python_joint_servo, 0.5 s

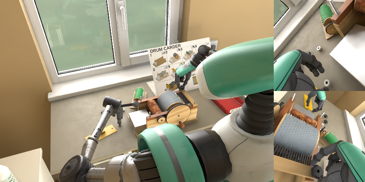R joints 69 31 -53 59 90 -78 -57, 603 -165 985, -1 -1 -100, 26 97 -1, 4, tips -2 33 124, 31 60 126, 7 44 71, -9 40 63, -22 39 57. L joints 44 44 -47 93 43 -61 22, 570 204 895, 0 3 -100, -96 27 1, 30, tips 15 -25 124, 23 -69 125, 6 -69 125, -10 -40 66, -21 -39 60. Torso joints 316. Base. Camera -215 330 1655, 77 -23 -59, -32 -95 -5
right.servo_j([1.210, 0.537, -0.926, 1.023, 1.578, -1.361, -0.998])
right.gripper.move(0.004)
right.move_thumb(-0.002, 0.033, 0.124)
right.move_index(0.031, 0.060, 0.126)
right.move_middle(0.007, 0.044, 0.071)
right.move_ring(-0.009, 0.040, 0.063)
right.move_little(-0.022, 0.039, 0.057)
left.servo_j([0.771, 0.762, -0.829, 1.620, 0.747, -1.065, 0.382])
left.gripper.move(0.030)
left.move_thumb(0.015, -0.025, 0.124)
left.move_index(0.023, -0.069, 0.125)
left.move_middle(0.006, -0.069, 0.125)
left.move_ring(-0.010, -0.040, 0.066)
left.move_little(-0.021, -0.039, 0.060)
torso.move(0.316)
base.move(0.000, 0.000, 0.000)

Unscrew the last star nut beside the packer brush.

right.servo_j([1.210, 0.536, -0.926, 1.021, 1.578, -1.362, -0.999])
right.gripper.move(0.018)
right.move_thumb(0.015, 0.024, 0.124)
right.move_index(0.015, 0.069, 0.125)
right.move_ring(-0.009, 0.040, 0.062)
right.move_little(-0.021, 0.039, 0.057)
left.move_ring(-0.010, -0.040, 0.065)
